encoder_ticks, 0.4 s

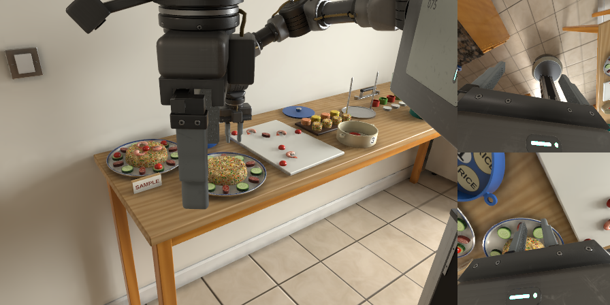R joints 78 52 -106 81 -63 -3 12, 512 -458 70, 1 0 -100, -96 -29 -1, 29. L joints 139 38 -135 98 -75 35 140, 515 370 440, 0 0 -100, 0 -100 0, 110. Torso joints 888. Camera 477 669 604, 4 -89 -46, -100 -5 1
2935,2642,837,2967,1332,2011,2184,29,3631,2479,517,3169,1197,2445,3644,110,888

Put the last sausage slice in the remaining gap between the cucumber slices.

2950,2776,804,3034,1360,2013,1920,29,3632,2479,517,3169,1197,2445,3644,110,888
